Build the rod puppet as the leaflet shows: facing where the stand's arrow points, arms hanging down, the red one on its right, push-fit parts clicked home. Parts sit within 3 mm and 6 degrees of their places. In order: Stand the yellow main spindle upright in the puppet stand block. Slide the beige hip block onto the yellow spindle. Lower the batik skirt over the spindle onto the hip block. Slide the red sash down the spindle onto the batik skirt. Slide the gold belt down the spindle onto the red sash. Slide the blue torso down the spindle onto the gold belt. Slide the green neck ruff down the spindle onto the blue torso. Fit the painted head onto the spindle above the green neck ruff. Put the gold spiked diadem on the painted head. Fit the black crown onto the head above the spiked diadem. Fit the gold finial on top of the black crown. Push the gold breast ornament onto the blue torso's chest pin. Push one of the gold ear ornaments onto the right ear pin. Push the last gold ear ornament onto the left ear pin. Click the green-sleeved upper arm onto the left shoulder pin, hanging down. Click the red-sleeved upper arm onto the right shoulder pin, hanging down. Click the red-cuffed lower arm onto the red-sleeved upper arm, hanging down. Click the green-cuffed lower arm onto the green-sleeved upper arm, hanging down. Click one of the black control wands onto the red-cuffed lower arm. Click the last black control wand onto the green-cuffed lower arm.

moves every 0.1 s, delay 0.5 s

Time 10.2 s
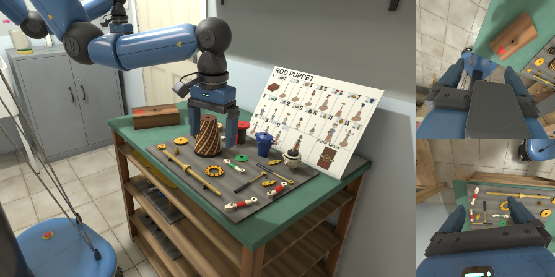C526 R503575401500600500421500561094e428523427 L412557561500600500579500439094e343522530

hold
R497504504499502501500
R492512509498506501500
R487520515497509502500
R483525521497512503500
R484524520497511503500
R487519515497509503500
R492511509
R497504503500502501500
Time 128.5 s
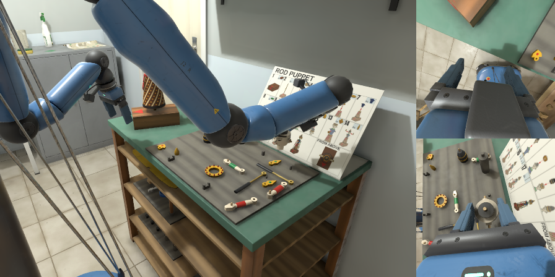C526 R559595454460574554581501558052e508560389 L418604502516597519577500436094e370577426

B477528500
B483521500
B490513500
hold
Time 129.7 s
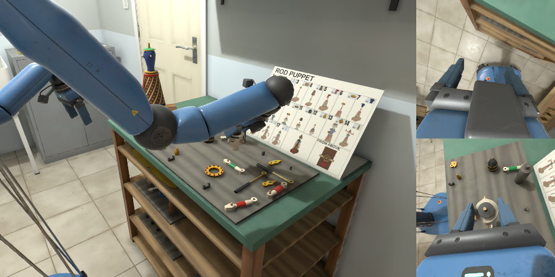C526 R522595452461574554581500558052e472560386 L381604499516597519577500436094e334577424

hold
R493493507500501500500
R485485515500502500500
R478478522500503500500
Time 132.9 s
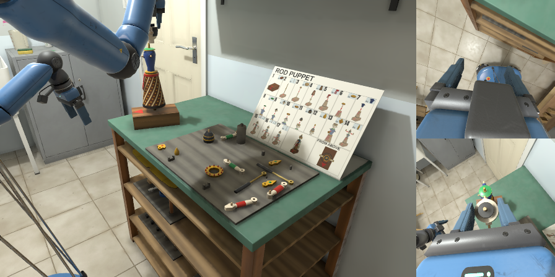C526 R447523531482575564596500527052e444535438 L380604499516597519577500436094e334577424

hold
hold
hold
R500499500
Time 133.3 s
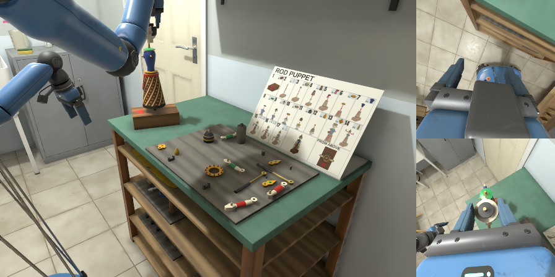C526 R447523533482575564596500527052e443534439 L380604499516597519577500436094e334577424

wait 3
R496500511
R493501523501500500500
R490500530
R490501532501501500500
R491501527
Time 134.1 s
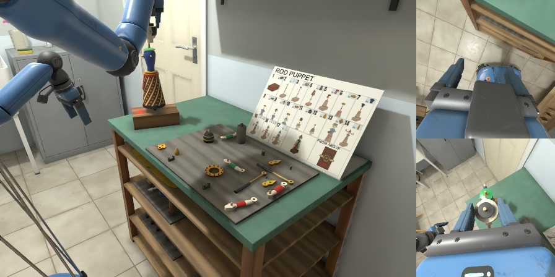C526 R447523533482575564596500527052e443534439 L380604499516597519577500436094e334577424

R494501518
R497502509
R500505502
R500507500
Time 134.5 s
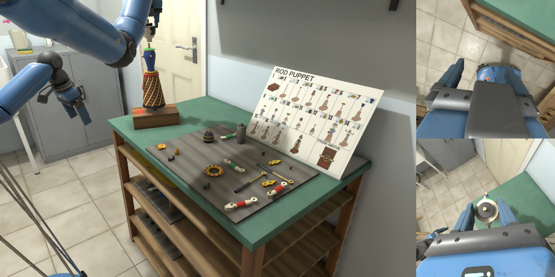C526 R443524543482574564596500527052e441529442 L380604499516597519577500436094e334577424

R500507500
hold
hold
hold
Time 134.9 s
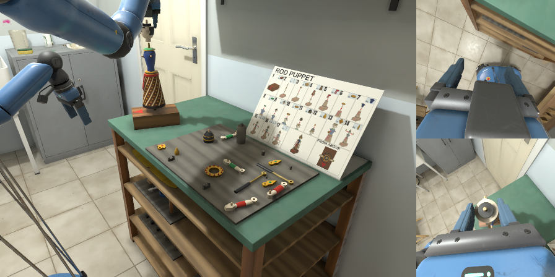C526 R441525550482574565596500527052e439524445 L380604499516597519577500436094e334577424

R500506500
R500510500
R500511499
R500509500
R500510500
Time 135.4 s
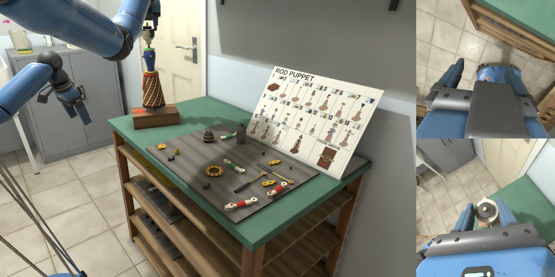C526 R441527550482574565596500527052e439525445 L380604499516597519577500436094e334577424

R500512500
R500514500
R500515501
R500513501
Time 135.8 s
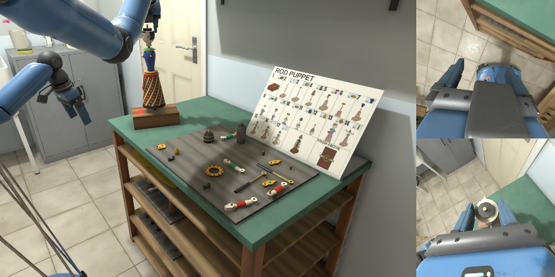C526 R441529550482573566596499527052e439527444 L380604499516597519577500436094e334577424

hold
hold
R500509501
R500505501
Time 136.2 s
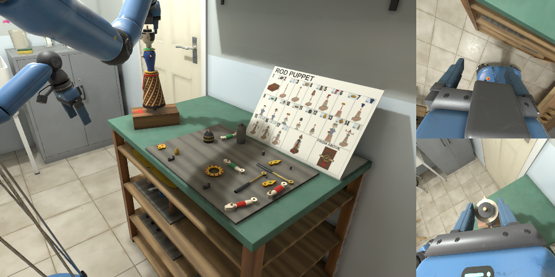C526 R441530550482572567596499526052e439528443 L380604499516597519577500436094e334577424

R500502500
R500499500
R500498500
hold
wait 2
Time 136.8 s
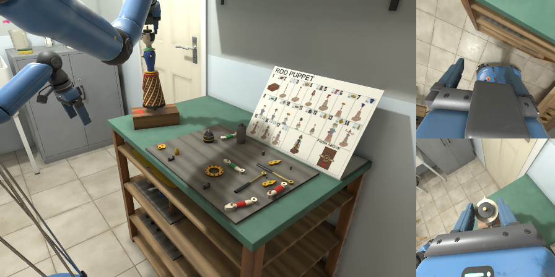C526 R441530550482573566596499527052e439528444 L380604499516597519577500436094e334577424

R499499499500500500516
R499500499
hold
hold
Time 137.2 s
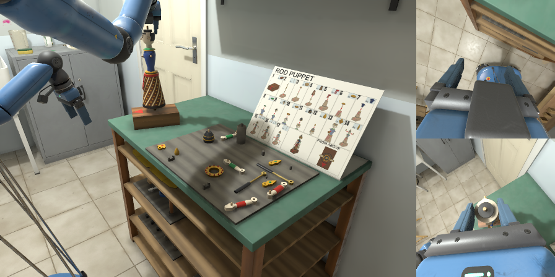C526 R442530550482574565596500527052e439527444 L380604499516597519577500436094e334577424

hold
hold
hold
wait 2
R502488495
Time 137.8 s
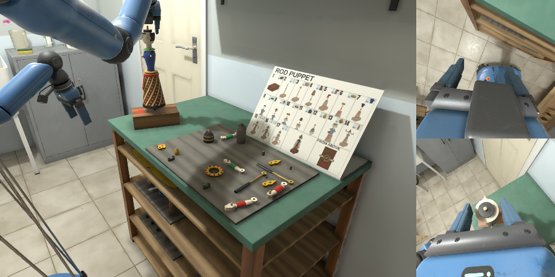C526 R441530550482574565596500527068e439527444 L380604499516597519577500436094e334577424

R504480489
R510491479
R517509469500499500500
R522522463
R524529461500499500500
R524532461500498500500
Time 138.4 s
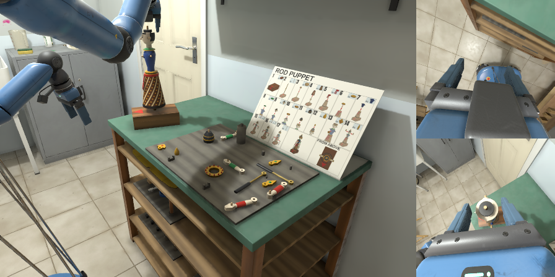C526 R442527549482574565596500527068e439526444 L380604499516597519577500436094e334577424

R523532462
R523532462500499500500
R523532461499498500500
R523532461
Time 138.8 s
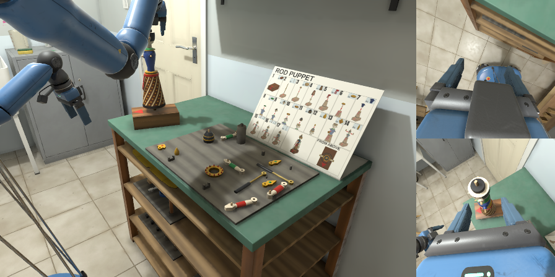C526 R449532535482574565596500527068e443536438 L380604499516597519577500436094e334577424

R524532462500499500512
R523532462500499500500
R523531462499498500500
R523531461
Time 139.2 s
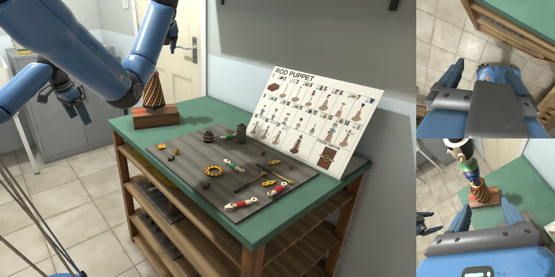C526 R460546518481574565596499529068e447551424 L380604499516597519577500436094e334577424

R523532461500499500500
R523532462500499500500
R523531462500498500500
R523531462
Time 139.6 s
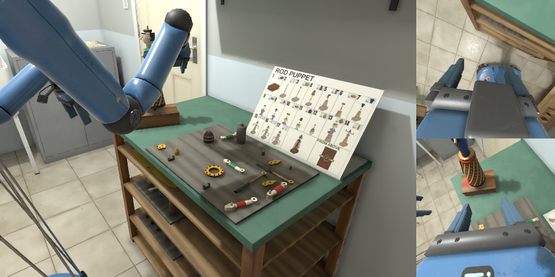C526 R470560500479574564595499531068e448562408 L380604499516597519577500436094e334577424

R523531462499499500500
R523531462499499500500
R523531462499499500500
R523532462500499500500
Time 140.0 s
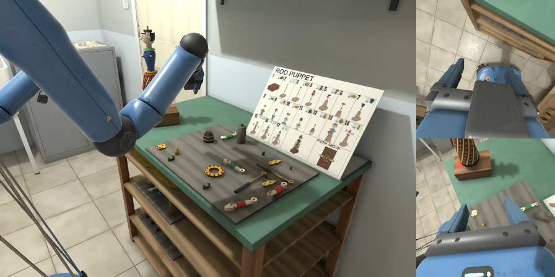C526 R480574483478574564594499533080e448569394 L380604499516597519577500436094e334577424

R523532462500499500500
R523531462499499500500
R522531463499499500500
R518530469
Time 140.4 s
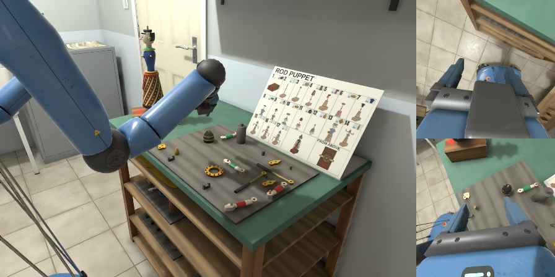C526 R490588466476574563594500535080e446572383 L380604499516597519577500436094e334577424

R514528476500499500500
R509524486
R505520495
R502512499499500499500
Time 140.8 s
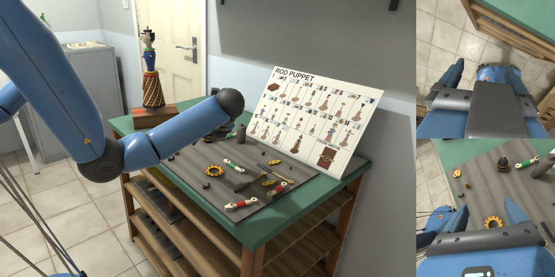C526 R501602449475574563593500537080e446574376 L380604499516597519577500436094e334577424

hold
hold
hold
hold
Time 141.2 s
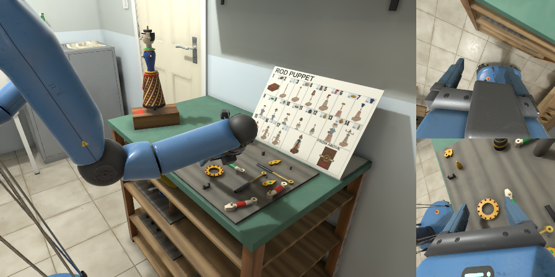C526 R506614440474573563592500538080e447573374 L380604499516597519577500436094e334577424

hold
hold
R498506502
R497512504
R497512505
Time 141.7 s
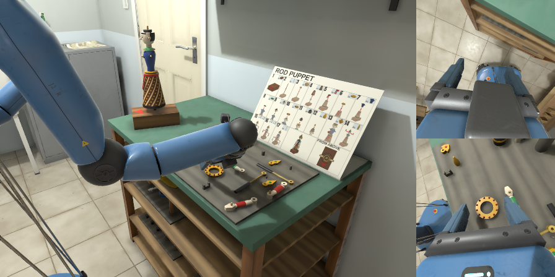C526 R506616440474574562592500538080e447573374 L380604499516597519577500436094e334577424

R498509504
R499508503
R499508502
hold
R499501500
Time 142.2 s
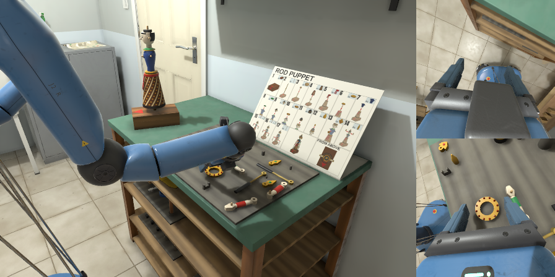C526 R505619441474574562592500538080e447574374 L380604499516597519577500436094e334577424

R500500500499500500460
R500500500499500500460
R500500500500500500460
R500500500500500500460
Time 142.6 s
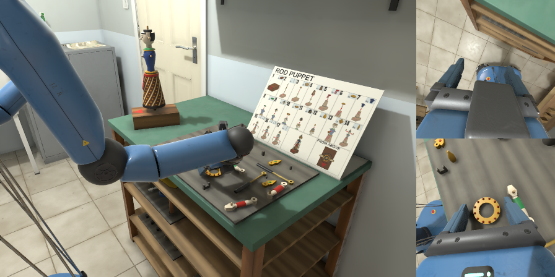C526 R505623443474574562592500538080e447573374 L380604499516597519577500436094e334577424

R500499500500500500460
R500499500500500500490
R500500500500500500490
R500500500500500500490
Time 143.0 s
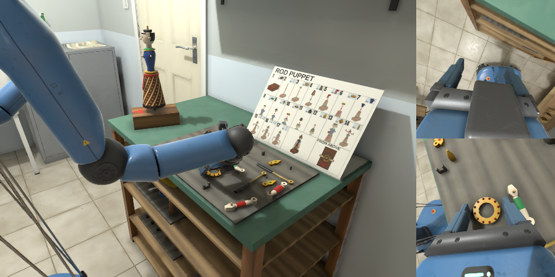C526 R505623443474575561592500538066e447573374 L380604499516597519577500436094e334577424

hold
hold
hold
hold
R499489500
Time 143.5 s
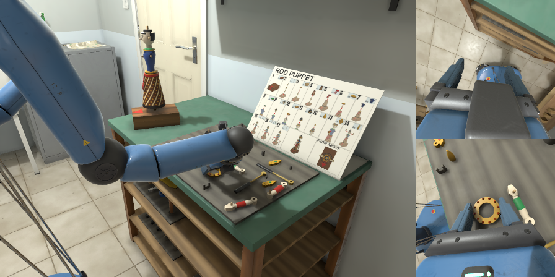C526 R505623443474575561592500538058e447573374 L380604499516597519577500436094e334577424

R498477502
R494470508501501500500
R488467516
R483465524501501501500
R480464530
R479463531502501501500
R478463531502501501500
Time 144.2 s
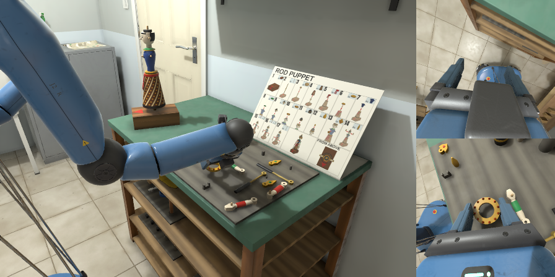C526 R504616443475575562593500538058e446574374 L380604499516597519577500436094e334577424

R478462531502501501500
R478462530502501501500
R478463530
R478462530
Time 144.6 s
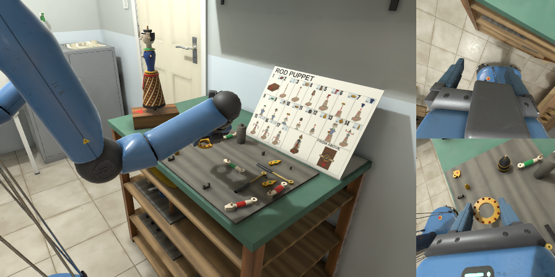C526 R498603453475574563593500536058e444574376 L380604499516597519577500436094e334577424

R477462528501500501500
R477461527
R477460526501499500500
R476460525501498500500
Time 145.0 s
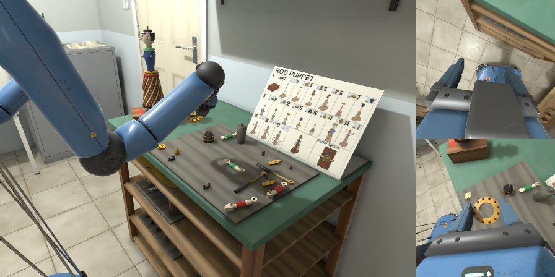C526 R487584468476572565594500534058e445573381 L380604499516597519577500436094e334577424

R476460524500497500500
R475459523500496500500
R475459522500496500500
R475459521500496500500
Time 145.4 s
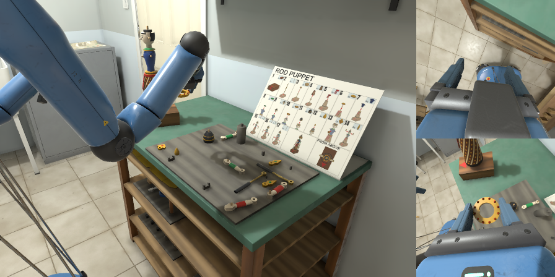C526 R477567481476571566594500534058e447570391 L380604499516597519577500436094e334577424

R475459523500496500500
R476461526500497500500
R478464531
R480468536502501501500
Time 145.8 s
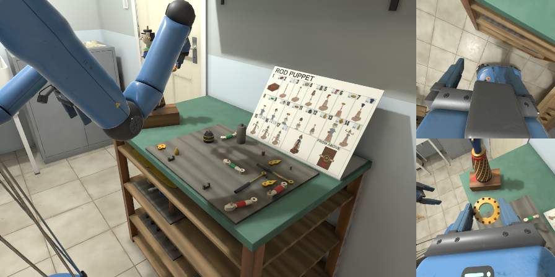C526 R466549492473571565592500539058e450563404 L380604499516597519577500436094e334577424

R483473542503503501500
R487479546503505501500
R491485549504507502500
R493490551505507502500
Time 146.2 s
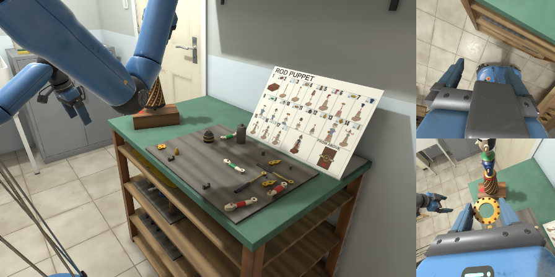C526 R455532503470572563590500543058e451553419 L380604499516597519577500436094e334577424

R493492552503506500500
R491495550500505499500
R488499539496500498500
R487504526493495497500
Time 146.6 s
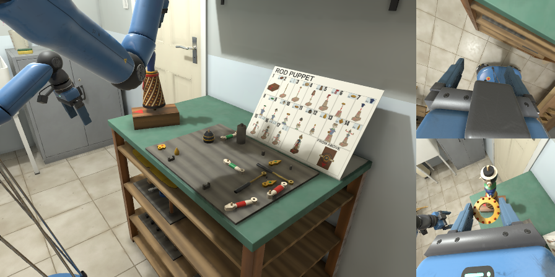C526 R449521522472569566592501539058e448541432 L380604499516597519577500436094e334577424

R491509514494495497500
R496512506497497498500
R500509501
R501505499
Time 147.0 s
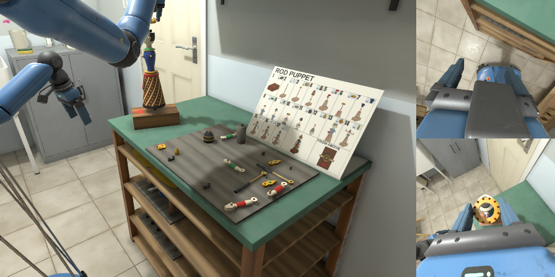C526 R445518544476568569595501532058e444529442 L380604499516597519577500436094e334577424

hold
hold
hold
hold
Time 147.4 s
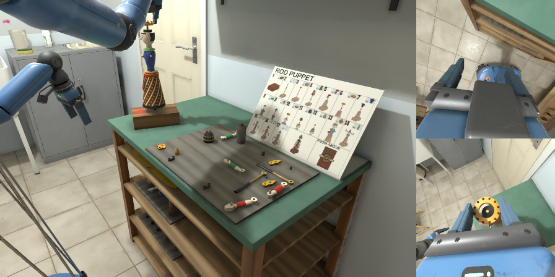C526 R441522550474574562593500538058e441519447 L380604499516597519577500436094e334577424

hold
hold
hold
R500500500
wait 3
R500503500499500500500
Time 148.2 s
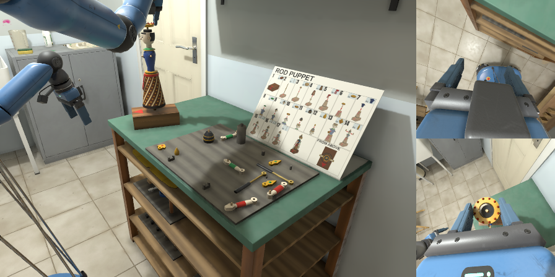C526 R441522550475574562593500538058e441520447 L380604499516597519577500436094e334577424

R501506500
R501507500
R500507500
R500507500
R500508499
hold
R500502500
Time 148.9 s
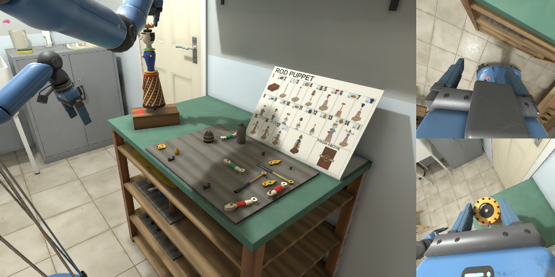C526 R441523550474575561593500538058e441520447 L380604499516597519577500436094e334577424

hold
hold
R500500500500500500515
hold
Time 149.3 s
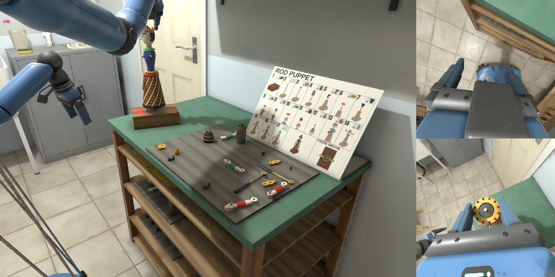C526 R441527550474575561593500538058e441522446 L380604499516597519577500436094e334577424

hold
hold
hold
hold
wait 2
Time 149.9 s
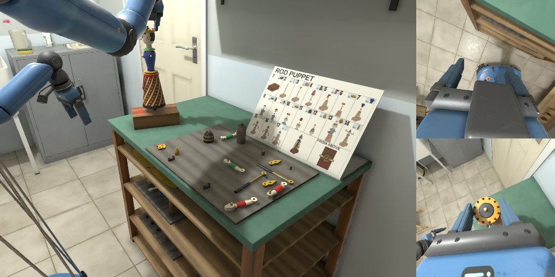C526 R441528550474575561593500538058e441522446 L380604499516597519577500436094e334577424

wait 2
R501488495
R505479489
R513490481501504500500
R520510472501508500500
R525524467501510501500
R527531466502510501493
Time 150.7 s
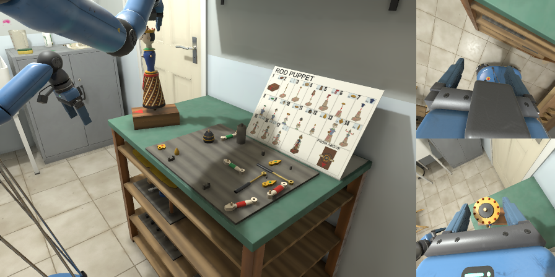C526 R441528550474575561593500538073e441522446 L380604499516597519577500436094e334577424

R527535468502510500500
R528537469501510500500
R528538470501510501500
R527539472501510500500
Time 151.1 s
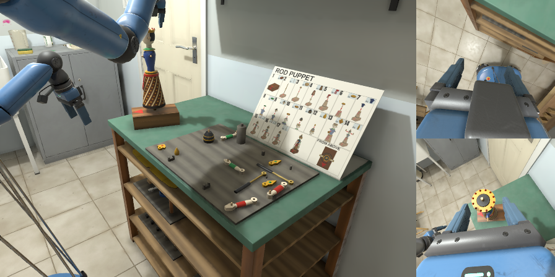C526 R447525542478574564595500532073e443528442 L380604499516597519577500436094e334577424

R528540473500509500500
R528540474499508500500
R528541476499508500500
R528541477499507500500
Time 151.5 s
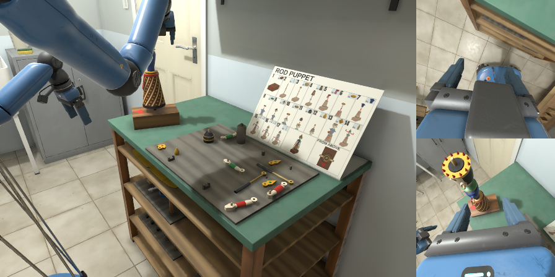C526 R459539527488572568599500517068e445547428 L380604499516597519577500436094e334577424

R528542478499507500500
R528543478499507500500
R527543478499507500500
R527542479499507499500
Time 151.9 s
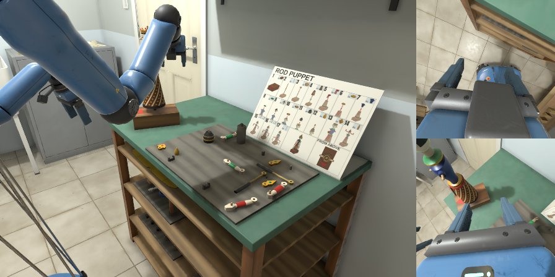C526 R471557515497572570600500503066e445559414 L380604499516597519577500436094e334577424

R528542479498507499500
R527542480498507500500
R522537485499506500500
R517532489500504500500
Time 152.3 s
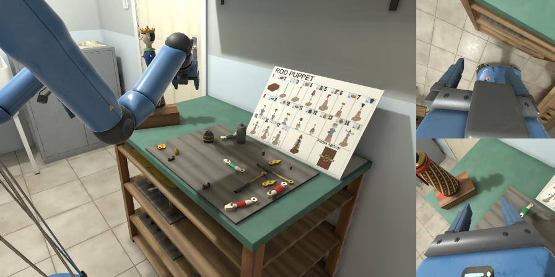C526 R484576505505573569600501492066e445566402 L380604499516597519577500436094e334577424

R511526495500503500500
R506521500
R503512501
hold
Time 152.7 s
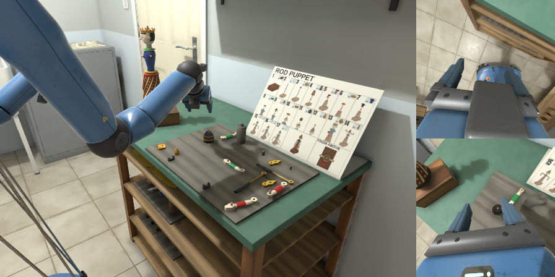C526 R494592497511574566599500483066e444570394 L380604499516597519577500436094e334577424

hold
hold
hold
hold
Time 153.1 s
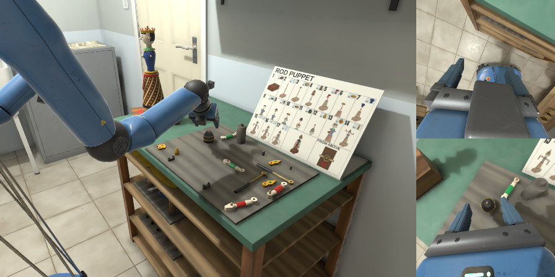C526 R501606493515574565597500477066e444570392 L380604499516597519577500436094e334577424

hold
R501507503
R502515507500501500500
R502519509
R502520508
R501517506
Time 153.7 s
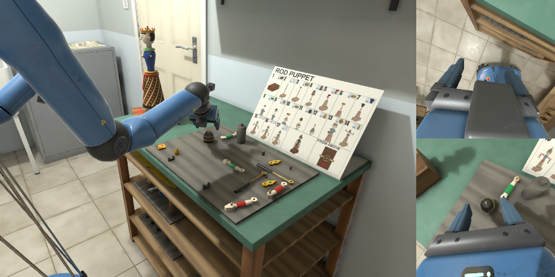C526 R501608493515574565597500477066e444570392 L380604499516597519577500436094e334577424

R501512505
R500509504
R500508503
R501505501
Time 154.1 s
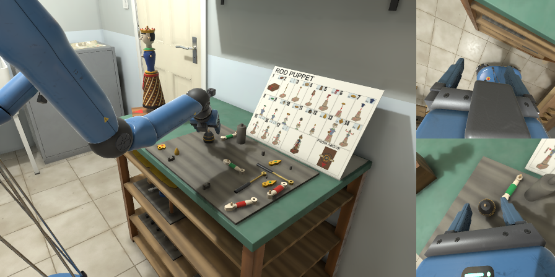C526 R502615496515574565597500477066e445569394 L380604499516597519577500436094e334577424

hold
hold
R499499500500500500460
R499500500500500500460
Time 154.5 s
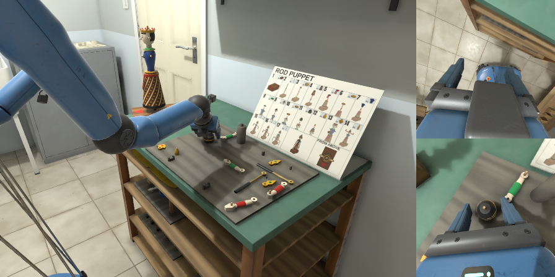C526 R503621499515574565597500477066e447568396 L380604499516597519577500436094e334577424

R500500500500500500460
R500500500500500500460
R500499500500500500460
R500499500500500500490
R500499500500500500490
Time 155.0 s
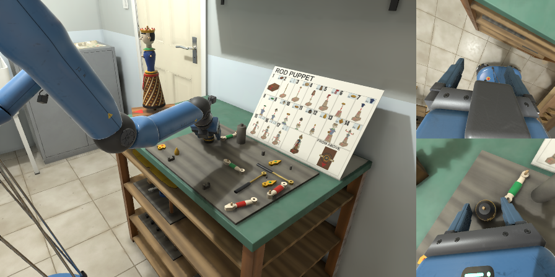C526 R503621499516574565597500476066e447568397 L380604499516597519577500436094e334577424

R500500500500500500490
hold
hold
hold
hold
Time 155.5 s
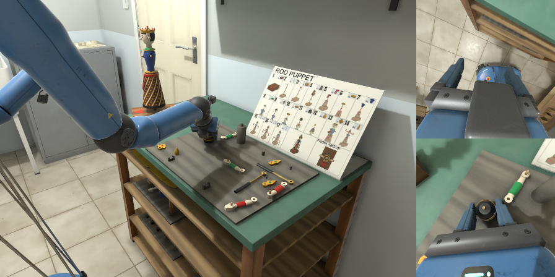C526 R503621499516574565597500477044e447568397 L380604499516597519577500436094e334577424

hold
R500488500
R499475501
R493467504500498500500
R485463509500495500500
R479459514500493500500
R475457517500492500500
R474455518500492500500
